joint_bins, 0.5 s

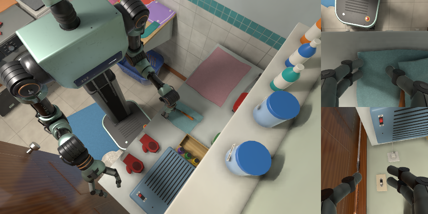R joints -4 12 137 7 -83 -81, 511 -261 1211, 77 0 -64, 0 100 0, 45, tips 0 -32 145, 12 31 146, -12 30 146. L joints -13 -2 100 -1 -87 -83, 339 227 886, 0 -1 -100, -13 99 -1, 40, tips 0 29 146, 12 -28 147, -12 -28 146. Torso joints 938. Base. Camera 617 -85 2033, -28 24 -93, 65 76 0

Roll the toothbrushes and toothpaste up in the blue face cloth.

128 128 128 128 128 128 92 128 128 128 128 128 128 128 128 128 128 128 123 128 132 128 81 128 128 128 128 128 128 128 128 128 128 128 128 128
